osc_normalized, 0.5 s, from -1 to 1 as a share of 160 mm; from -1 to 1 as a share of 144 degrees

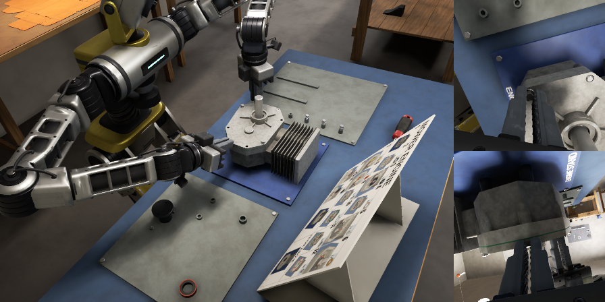R 378 -89 934, 18 91 -37, -98 20 0, 5. L 368 104 949, 1 0 -100, 86 -51 0, 9. Base. Camera 770 -687 1577, -40 61 -68, 87 49 -7

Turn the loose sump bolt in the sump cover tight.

[0.000, 0.000, 0.000, 0.000, 0.000, 0.000, 0.86, -0.006, 0.004, 0.000, 0.001, 0.002, -0.366, 1.00, 0.000, 0.000, 0.000]
